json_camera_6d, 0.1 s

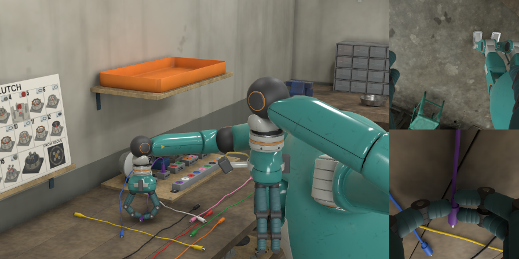R -167 288 1767, 1 99 10, 100 -1 -2, 3, tips 0 -11 129, 12 8 129, -12 9 131. L 124 172 990, 0 96 26, -1 -26 96, 126, tips 0 75 145, 12 -74 147, -12 -74 147. Base. Camera 752, 0 -96 -26
{"right": {"position": [-0.167, 0.288, 1.767], "rotation": [0.022, -0.105, 0.994, 1.000, -0.007, -0.023], "gripper": 0.003, "thumb": [0.000, -0.011, 0.129], "index": [0.012, 0.008, 0.129], "middle": [-0.012, 0.009, 0.131]}, "left": {"position": [0.124, 0.172, 0.990], "rotation": [-1.000, 0.000, -0.006, -0.006, -0.263, 0.965], "gripper": 0.126, "thumb": [0.000, 0.075, 0.145], "index": [0.012, -0.074, 0.147], "middle": [-0.012, -0.074, 0.147]}, "base": [0.000, 0.000, 0.000]}

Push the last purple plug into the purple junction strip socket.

{"right": {"position": [-0.167, 0.275, 1.763], "rotation": [0.022, -0.105, 0.994, 1.000, -0.008, -0.023], "gripper": 0.000, "thumb": [0.000, 0.003, 0.119], "index": [0.012, -0.002, 0.124], "middle": [-0.012, -0.005, 0.122]}, "left": {"position": [0.123, 0.172, 0.990], "rotation": [-1.000, 0.001, -0.006, -0.006, -0.263, 0.965], "gripper": 0.126, "thumb": [0.000, 0.075, 0.145], "index": [0.012, -0.074, 0.147], "middle": [-0.012, -0.074, 0.147]}, "base": [0.000, 0.000, 0.000]}
